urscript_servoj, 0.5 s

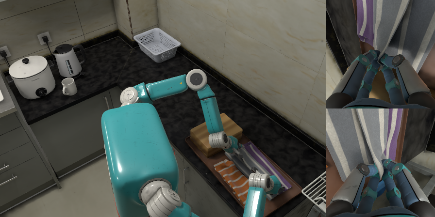R joints 45 45 -39 105 37 -70 85, 584 -207 50, 63 19 -75, 70 -56 44, 0, tips 0 -3 123, 7 0 125, 0 8 128, -5 0 127. L joints 112 18 -115 98 -115 70 -5, 515 53 53, 62 22 -76, -30 -82 -49, 0, tips 0 4 123, 8 0 126, 0 -6 124, -5 0 127. Torso joints 331. Base. Camera -28 -786 1259, 15 71 -69, 96 -27 -7
servoj([0.7895, 0.7809, -0.6855, 1.8307, 0.6456, -1.2243, 1.4895]) # right
rq_move(255) # right
set_thumb([0.000, -0.003, 0.123]) # right
set_index([0.007, 0.000, 0.125]) # right
set_middle([0.000, 0.008, 0.128]) # right
set_ring([-0.005, 0.000, 0.127]) # right
servoj([1.9583, 0.3125, -2.0101, 1.7073, -2.0070, 1.2130, -0.0838]) # left
rq_move(255) # left
set_thumb([0.000, 0.004, 0.123]) # left
set_index([0.008, 0.000, 0.126]) # left
set_middle([0.000, -0.006, 0.124]) # left
set_ring([-0.005, 0.000, 0.127]) # left
set_torso([0.331])
set_base([0.000, 0.000, 0.0000])

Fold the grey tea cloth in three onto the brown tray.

servoj([0.6614, 0.8162, -0.6684, 1.9572, 0.5171, -1.1513, 1.5485]) # right
set_thumb([0.000, 0.030, 0.090]) # right
set_index([-0.037, 0.000, 0.071]) # right
set_middle([0.000, -0.045, 0.065]) # right
set_ring([0.049, 0.000, 0.065]) # right
servoj([1.9591, 0.2267, -2.0347, 1.7645, -2.0770, 1.3208, 0.0795]) # left
set_thumb([0.000, -0.031, 0.091]) # left
set_index([-0.039, 0.000, 0.069]) # left
set_middle([0.000, 0.036, 0.072]) # left
set_ring([0.044, 0.000, 0.067]) # left
set_base([0.000, 0.000, -0.0001])
